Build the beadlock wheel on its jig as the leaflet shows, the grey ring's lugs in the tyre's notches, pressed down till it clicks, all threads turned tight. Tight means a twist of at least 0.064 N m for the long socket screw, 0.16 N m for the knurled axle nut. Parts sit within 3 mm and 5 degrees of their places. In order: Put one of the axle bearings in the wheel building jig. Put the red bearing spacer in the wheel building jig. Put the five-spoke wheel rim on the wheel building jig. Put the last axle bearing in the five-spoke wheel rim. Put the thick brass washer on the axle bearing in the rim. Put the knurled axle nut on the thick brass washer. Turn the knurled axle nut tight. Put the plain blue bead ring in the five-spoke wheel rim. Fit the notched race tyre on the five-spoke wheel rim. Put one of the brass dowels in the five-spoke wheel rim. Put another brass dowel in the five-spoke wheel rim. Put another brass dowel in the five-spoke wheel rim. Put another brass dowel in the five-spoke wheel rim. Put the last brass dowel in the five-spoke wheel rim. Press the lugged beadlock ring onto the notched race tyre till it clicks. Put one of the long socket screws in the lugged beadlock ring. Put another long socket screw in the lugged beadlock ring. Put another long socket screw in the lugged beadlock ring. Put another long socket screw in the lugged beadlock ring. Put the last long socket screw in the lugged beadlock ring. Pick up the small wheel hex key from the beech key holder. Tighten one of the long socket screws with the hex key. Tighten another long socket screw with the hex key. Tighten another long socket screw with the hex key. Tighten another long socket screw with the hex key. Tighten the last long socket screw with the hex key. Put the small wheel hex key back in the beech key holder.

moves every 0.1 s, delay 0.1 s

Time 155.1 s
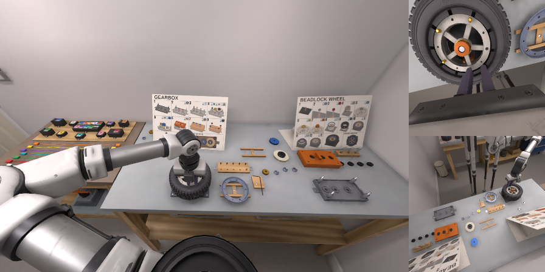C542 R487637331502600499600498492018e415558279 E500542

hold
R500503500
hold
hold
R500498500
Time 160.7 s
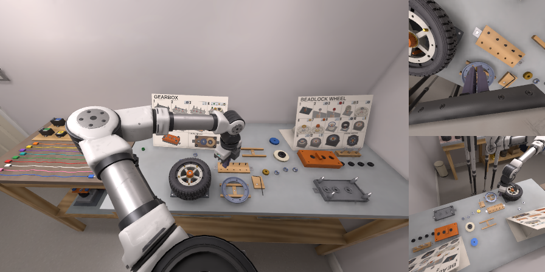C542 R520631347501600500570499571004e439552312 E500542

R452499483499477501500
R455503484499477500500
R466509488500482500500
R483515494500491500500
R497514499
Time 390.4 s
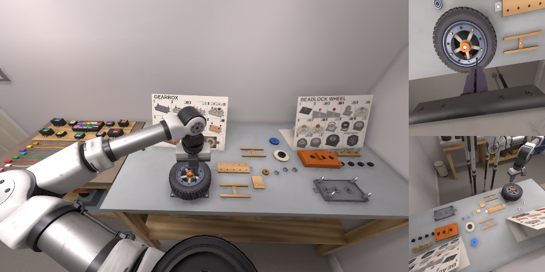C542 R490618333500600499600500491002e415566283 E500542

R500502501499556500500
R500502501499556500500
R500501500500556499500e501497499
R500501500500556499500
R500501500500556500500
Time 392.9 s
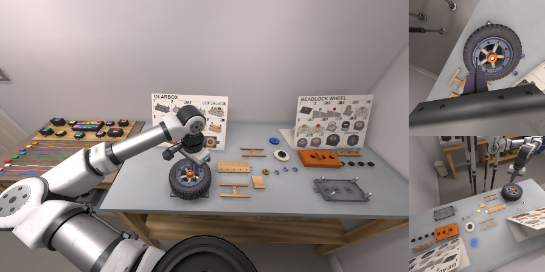C542 R490617333500600500425500566002e415575285 E500542

R499500500500443500500
R500500500500442500500
R500500500500441500500
R500500500500441500500
R500500500500441500500e502478495
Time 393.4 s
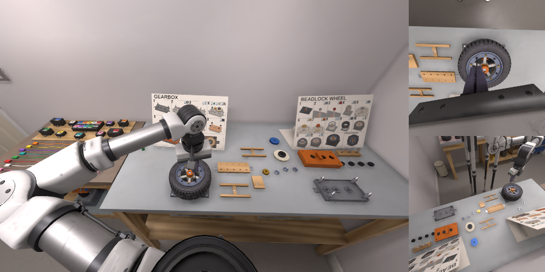C542 R490617333500600500405500468002e415566283 E500542

R500500500500441500500
R500500500500441500500
R500500500500441500500
R500500500500441500500
R500500500501441500500
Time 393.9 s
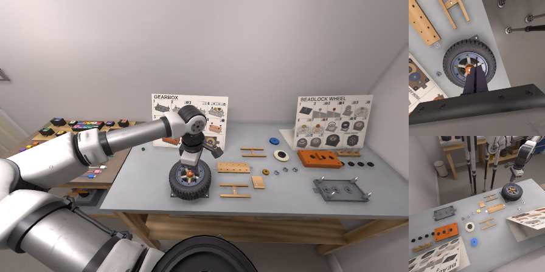C542 R490617333500600499485499401002e417555281 E500542

R500500500501441500500e502494498
R500500500500441500500e500498499
R500500500500441500500e499504501
R500500500500441500500e500500500
R500500500500441500500e499503500
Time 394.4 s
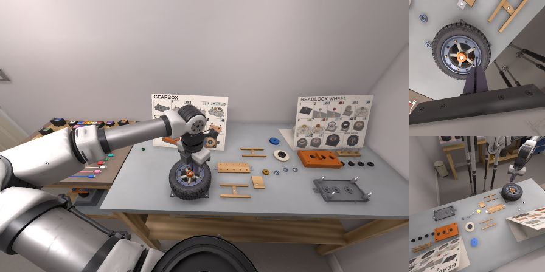C542 R490617333500600499581500442002e418551280 E500542

R500500500500441500500e500500500
R500500500500441500500e501499500
R500500500500441500500e501499500
R500500500500441500500e500501500
R500500500500441500500e499502500
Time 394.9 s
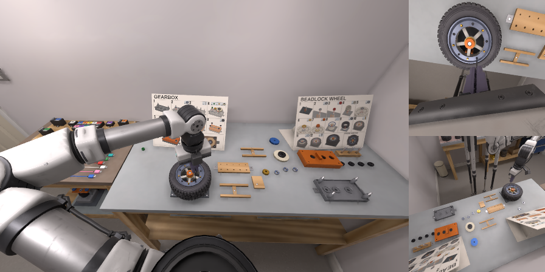C542 R490617333500600499589500545002e418551279 E500542

R500500500500441500500e501496499
R500500500500445501500e500501501
R500501500500466501500
R500503500500488500500e498506501
R500503500
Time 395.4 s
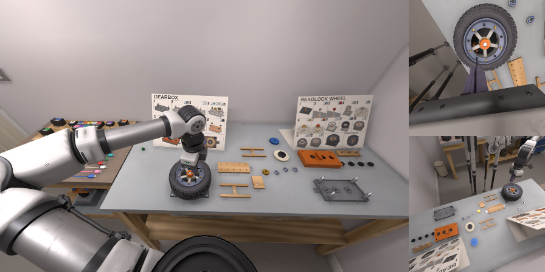C542 R490618333500600499525501597002e418551279 E500542

R500504500
R500504500500500500500
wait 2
R500501500
R500499500
hold
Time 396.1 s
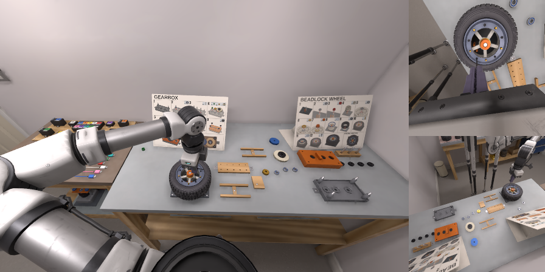C542 R490618333500600500524500597002e417552280 E500542

R500500500
R500503500
R500504500
R500503500
hold
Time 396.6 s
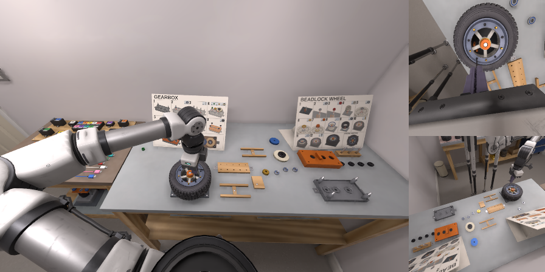C542 R490619333500600499524501597002e417553280 E500542

hold
R500502500500524500500
R500502500500549500500
R500502500499559500500e495524506
R499501500499560500500
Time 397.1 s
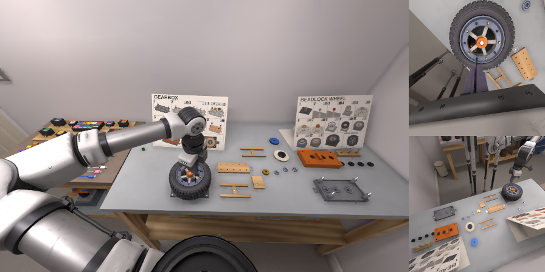C542 R490619333500600500556500583002e417556281 E500542

R500501500500560499500
R500501500500560499500
R500501500500561500500
R500501500500561500500
R500501500500560500500
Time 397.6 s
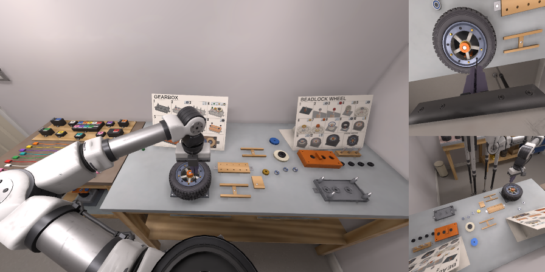C542 R490618333500600499599500488002e415566283 E500542

R500501500500560500500e500519505
R500501500500560500500e500512503
R500501500499560500500e500498500
R500501500499560500500
R499501500500560500500
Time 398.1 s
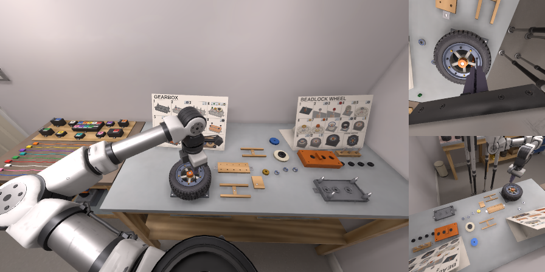C542 R490618333500600499534500406002e415571284 E500542

R499501500500560500500e499499498
R500501500500560500500e500493498
R500501500500560500500
R500501500500560500500e501502501
R500501500499560500500e500497500
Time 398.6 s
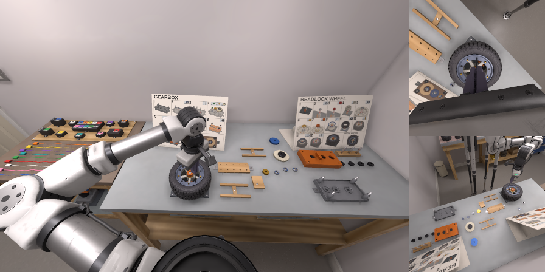C542 R490618333500600500430500428002e415572284 E500542

R500501500500559500500
R500501500500559500500e500501500
R500501500500560500500e500496499
R500501500500560500500
R500501500500556500500
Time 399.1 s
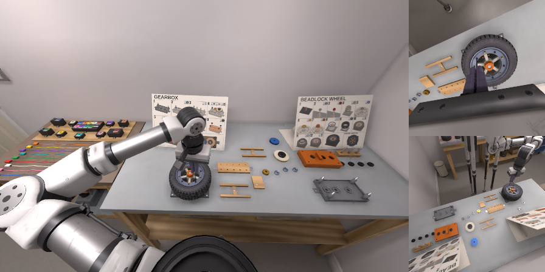C542 R490619333500600500405501530002e415572284 E500542

R500501500500535500500
R500501500500513500500
hold
hold
R500498500500496500500
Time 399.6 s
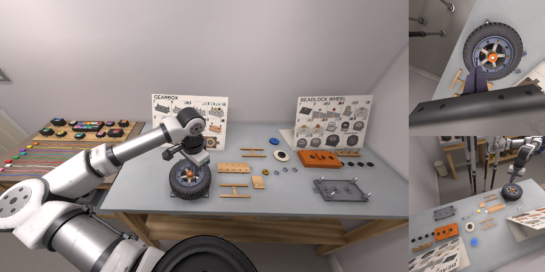C542 R490619333500600500433501575002e415575285 E500542

R500496500500490500500
R500496500500471500500
R500498500500452500500
R500500500500443500500e500481495
R500500500500442500500
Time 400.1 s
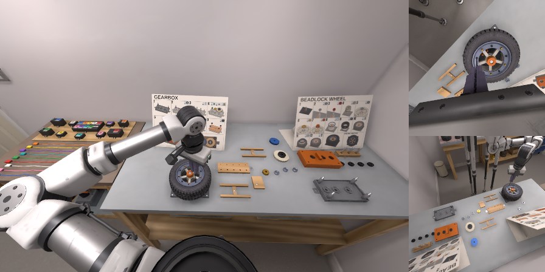C542 R490618333500600500409500542002e415572284 E500542

R500500500500441500500
R500500500500441500500
R500500500500441500500
R500500500500441500500
R500500500500441500500
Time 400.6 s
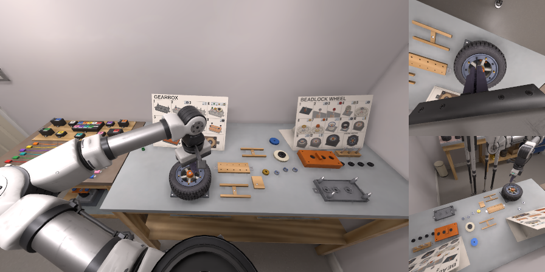C542 R490618333500600500421499439002e416561282 E500542

R500500500500441500500e505476494
R500500500500441500500
R500499500500442500500e502490497
R500500500500442500500e500498499
R500500500501441500500e499503500
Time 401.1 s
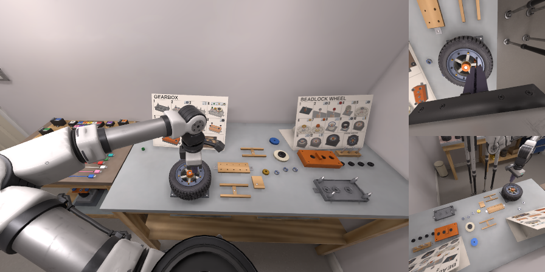C542 R490617333500600499518499402002e418551280 E500542

R500500500500441500500e499502500
R500500500500441500500e500498499
R500500500500441500500e500501500
R500500500500441500500e501496498
R500500500500441500500e500501500
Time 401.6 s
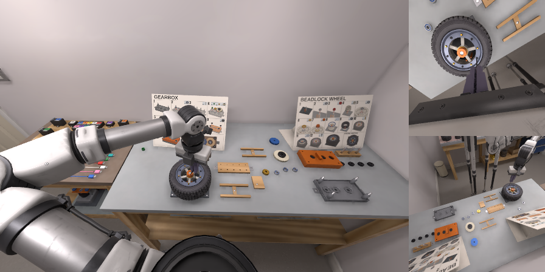C542 R490618333500600499595499470002e418551279 E500542

R500500500500441501500e500499500
R500500500500441501500e499505502
R500500500500441500500
R500500500500441500500e499501499
R500500500500445500500e499502500
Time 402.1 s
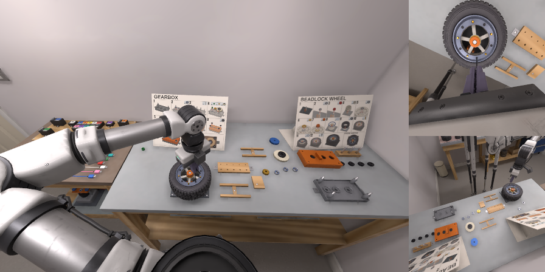C542 R490617333500600499570500571002e418550279 E500542

R500501500500465500500
R500503500500487500500
R500504500
R500504500500500500500
hold
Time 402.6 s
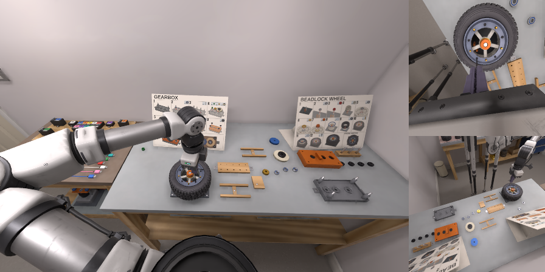C542 R490618333501600499524501597002e418551279 E500542

hold
R500502500500525500500
R500501500500549500500e495519504
R500501500500559500500
R500501500500560500500
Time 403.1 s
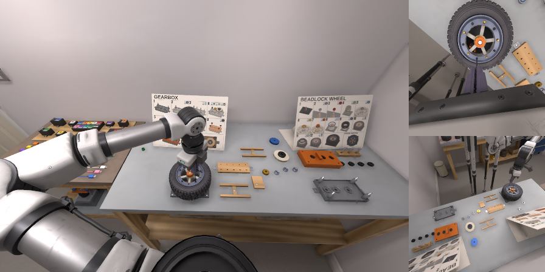C542 R490619333500600499564500577002e417554280 E500542

R500501500500560500500e496522505
R500501500500560500500
R500501500500560500500
R500501500500561500500
R500501500499561500500
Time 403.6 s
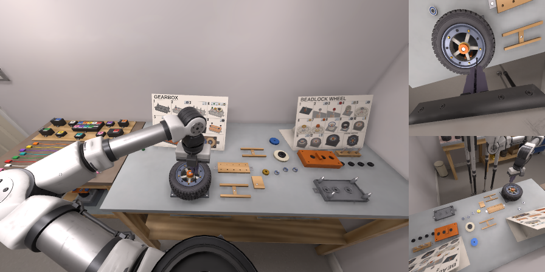C542 R490619333500600499597500477002e415565283 E500542

R500501500499560500500e499520505
R500501500499559499500
R500501500500560499500e500501499
R500501500500560500500
R500501500500560500500
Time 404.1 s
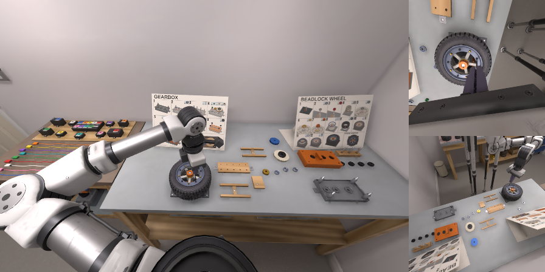C542 R490619333500600499522499403002e415571284 E500542

R500501500500560500500e500502500
R500501500500560500500e500494498
R500501500500559500500
R500501500499559500500
R500501501499560500500e499497499
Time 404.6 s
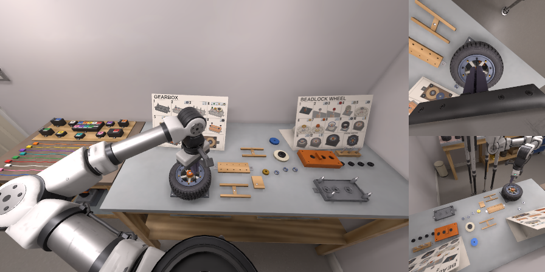C542 R490619333500600500423500436002e415572284 E500542

R500501500500560500500
R500501500500559500500
R500501500500560500500
R500501500500560500500
R500501500500555500500
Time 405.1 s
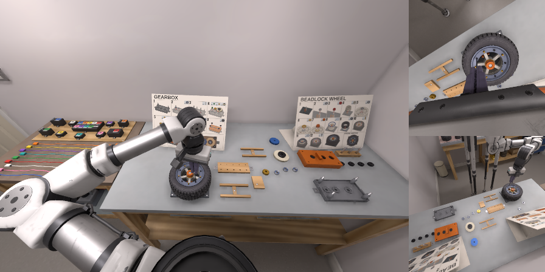C542 R490619333500600500409500540002e415575285 E500542

R500501500500535500500
hold
R500501500500502500500
hold
hold
R500498500500497500500
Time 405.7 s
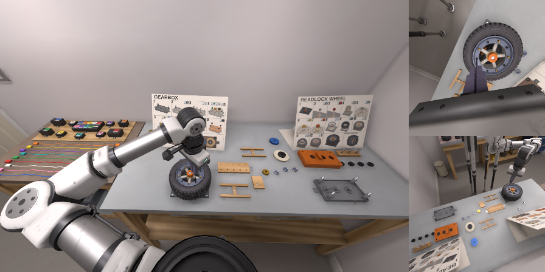C542 R490619333500600500433500574002e415579286 E500542

R500496500500490500500
R500496500500471500500
R500498500500452500500
R500500500500443500500
R500500500500442500500
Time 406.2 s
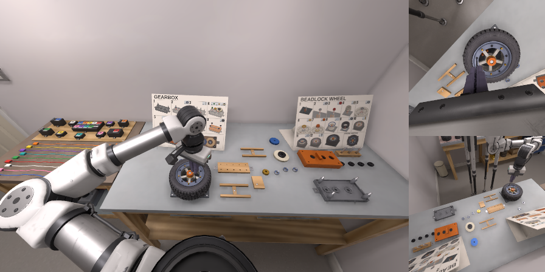C542 R490618333500600500409500542002e415575285 E500542

R500500500500441500500
R500500500500441500500e500481495
R499500500500441500500
R499500500500441500500
R500500500500441500500
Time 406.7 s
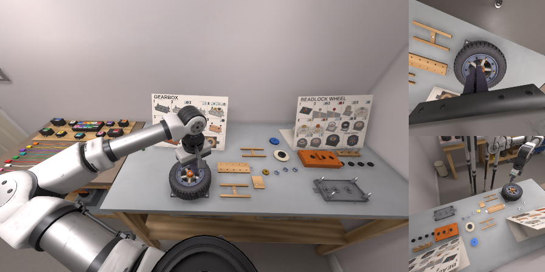C542 R490618333500600499421499439002e415566283 E500542

R501500500500441500500
R500499500500441500500
R500500500501441500500
R500500500501441500500
R500500500500441500500
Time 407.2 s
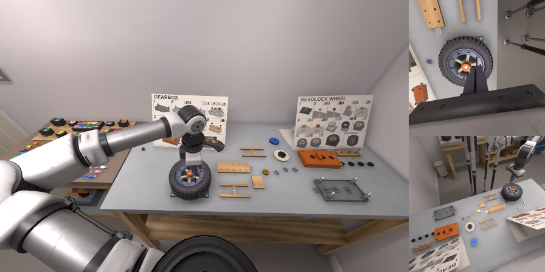C542 R490618333500600499518499402002e417555281 E500542

R500500500500441500500e502495499
R500500500500441500500
R500500500500441500500e499503501
R500500500500441500500e500500500
R501500500500442500500e499503501
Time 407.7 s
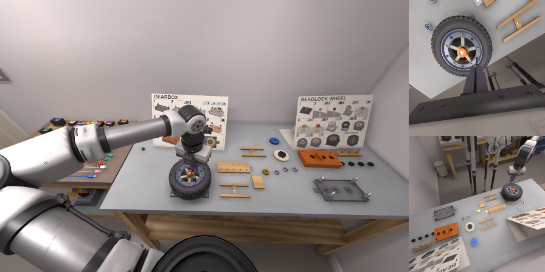C542 R490618333500600499596500471002e418551279 E500542

R500500500500441500500e500499499
R500500500500441500500e500499499
R500500500500441501500e500500500
R500500500500441501500e500502501
R500500500500445500500e499504500
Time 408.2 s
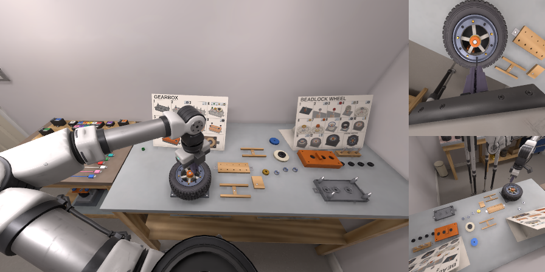C542 R490618333500600499570501571002e418551279 E500542

R500501500500465500500
R500502500500487500500
R500504500
R500504500
hold
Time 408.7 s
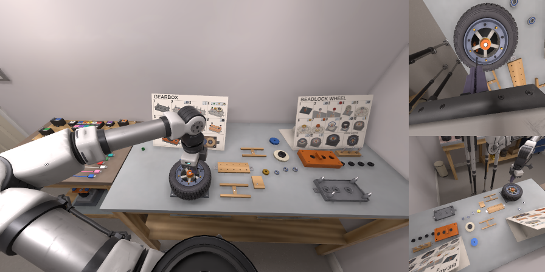C542 R490618333500600499524501597002e417551279 E500542

hold
R500502500500525500500
R500502500500549500500e495521505
R500501500500559500500
R500501500500560500500
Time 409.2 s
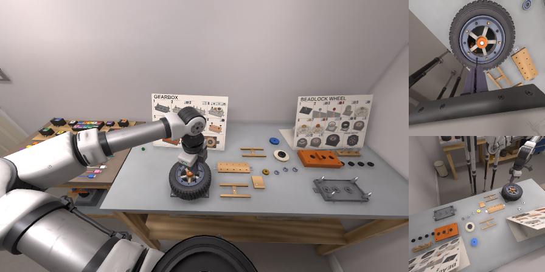C542 R490619333500600499556501583002e417555281 E500542

R500501500500561500500
R500501500500561499500
R500501501499560499500e498523506
R500501501499560500500
R500501500500560500500
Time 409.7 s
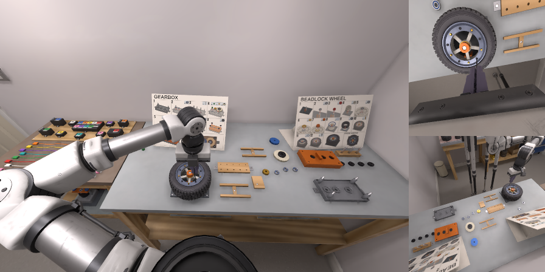C542 R490619333500600499599500488002e415566283 E500542

R500501500500560499500
R500501500500560499500
R500501500500560500500e500500500
R500501500500560500500e500496499
R500501500500560500500
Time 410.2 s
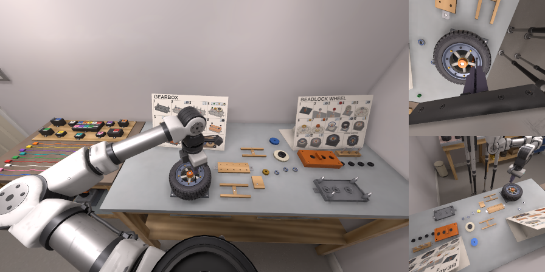C542 R490619333500600499534499406002e415572285 E500542

R500501500500560500500e500506501
R500501500500560500500e499497498
R500501500500560500500
R500501500500560500500
R500501501499559500500e500498500
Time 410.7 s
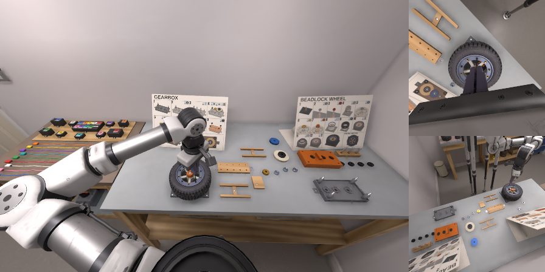C542 R490619333500600500430500428002e415573285 E500542

R500501501499559500500e500493499
R500501500500560500500
R500501500501560500500
R500501500500560500500
R500501500500555500500
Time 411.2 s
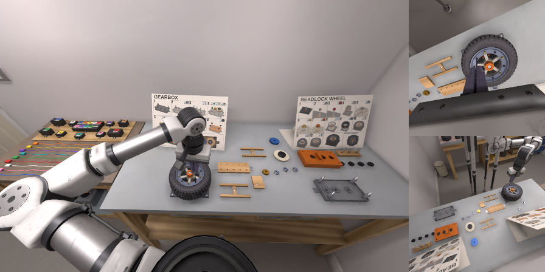C542 R490619333500600500405500530002e415575285 E500542

R500501500500535500500
hold
R500501500500502500500
hold
hold
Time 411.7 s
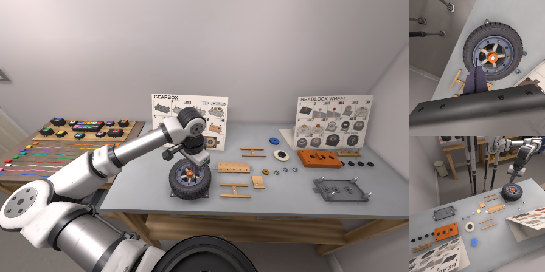C542 R490619333500600500433500575002e415578286 E500542

R500498500500497500500
R500496500500490500500
R500496500500471500500
R500499500500452500500
R499500500500443500500
R500500501500441499500
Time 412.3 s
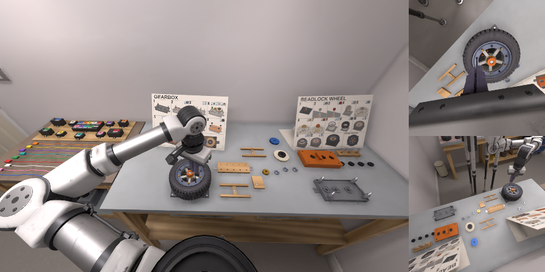C542 R490618333500600500409500542002e415575285 E500542

R500500500500441500500
R500500500500441500500
R500500500500441500500
R500500500500441500500
R500500500500441500500
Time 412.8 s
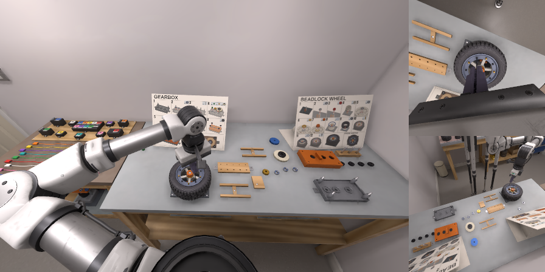C542 R490618333500600500421499439002e415566283 E500542

R500499500500441500500
R500499500500441500500
R500500500500442500500
R500500500501442500500
R500500500501441500500
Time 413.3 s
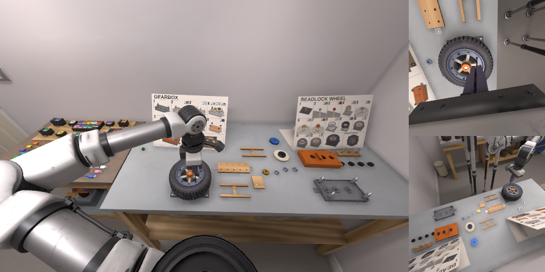C542 R490618333500600499518499402002e417556281 E500542

R500500500500441500500e501494498
R500500500500441500500e501497500
R500500500500441500500e499502500
R500500500500441500500e500499499
R500500500500441500500e500499499
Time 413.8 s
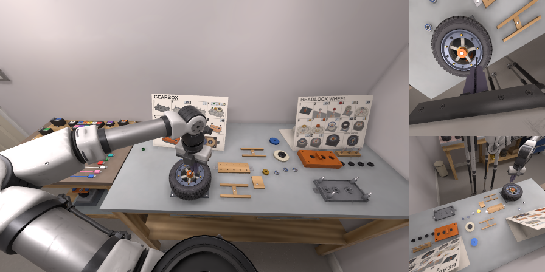C542 R490618333500600499596500470002e418551280 E500542

R500500500500441500500e500500500
R500500500500441500500e501497499
R500500500500441500500e500501500
R500500500500441500500e500501500
R500500500500445500500e499505501
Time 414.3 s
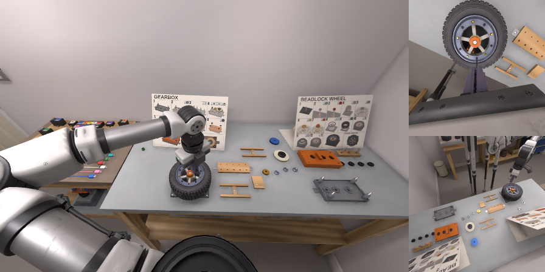C542 R490618333501600499570500571002e418551279 E500542

R500501500500465500500e499506502
R500503500500487500500
R500504500
R500504500
hold
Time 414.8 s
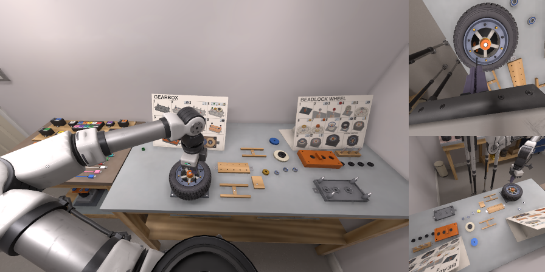C542 R490619333501600499524501597002e417553280 E500542

hold
R500501500500524500500
R500501500500548500500
R500501500500558500500e496521505
R500501500500559500500
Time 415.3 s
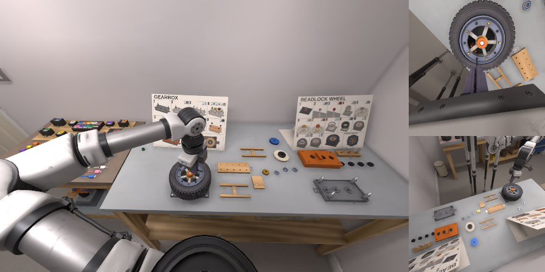C542 R490619333500600499555500583002e416556280 E500542

R500501500500559500500
R500501500500559500500e498520505
R500501500500559500500
R500501500499559500500
R500501500499559499500
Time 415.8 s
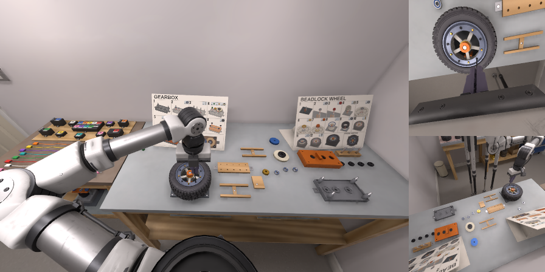C542 R490619333500600499600500490002e415566283 E500542

R500501500500559499500
R500501500500559500500e499520504
R500501500500559500500e500504501
R500501500499559500500e499496499
R500501500500559500500
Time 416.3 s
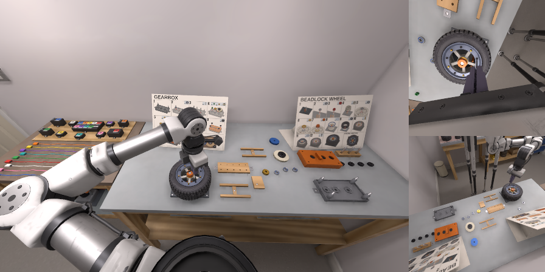C542 R490619333499600499537500407002e415573285 E500542

R500501500500559500500e500502500
R500501500499559500500e500495499
R500501500499558500500
R500501500500558500500
R500501500500559500500e499497498
